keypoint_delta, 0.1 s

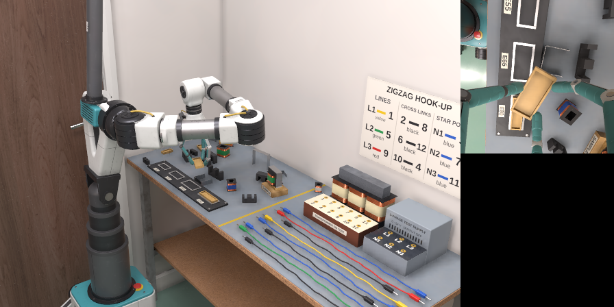R -117 915 1927, 8 100 2, 97 -8 24, 46, tips 0 -28 200, 25 15 200, -26 15 200. Base. Camera 1837, 0 42 91, 100 0 0

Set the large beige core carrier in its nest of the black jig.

R473541507519499492482501508t500506499i498496499m501497499 B500500500
